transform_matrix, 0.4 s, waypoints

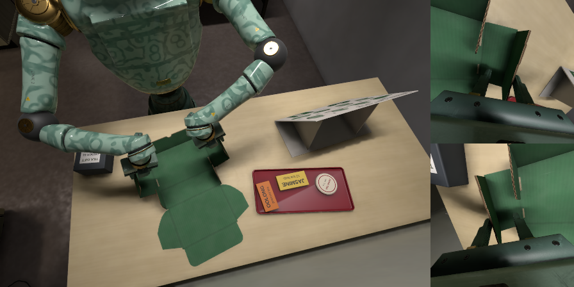R 456 -191 101, 2 -31 -95, -8 95 -31, 47. L 432 120 100, -3 31 -95, -8 95 31, 47. Base. Camera 724 -5 853, -35 15 -92, 35 94 2
right matrix: -0.997 -0.078 0.023 0.456 -0.082 0.949 -0.306 -0.191 0.002 -0.307 -0.952 0.101; gripper: 0.047
left matrix: -0.996 -0.081 -0.027 0.432 -0.085 0.948 0.307 0.120 0.001 0.308 -0.951 0.100; gripper: 0.047
base: 0.000 0.000 0.000

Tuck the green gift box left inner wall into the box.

right matrix: -0.997 -0.082 0.013 0.459 -0.083 0.989 -0.125 -0.220 -0.003 -0.125 -0.992 0.111; gripper: 0.062
left matrix: -0.996 -0.084 -0.014 0.431 -0.085 0.987 0.138 0.150 0.003 0.139 -0.990 0.107; gripper: 0.062
